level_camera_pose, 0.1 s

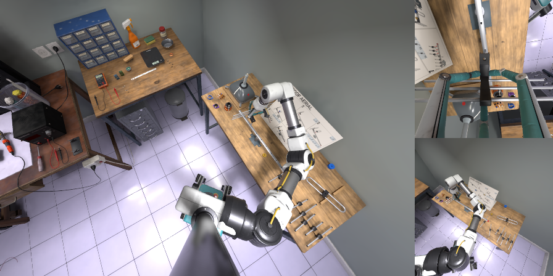R 292 885 516, -6 99 16, -98 -9 17, 19, tips 0 -16 199, 16 10 199, -11 7 198. Base. Camera 1035, 0 93 36, 100 1 0
R573721379494599516402491517019t500500500i500500500m500500500 B500500500

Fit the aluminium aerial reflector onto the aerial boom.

R564721391492598516401491506004t500513495i483486493m510494496
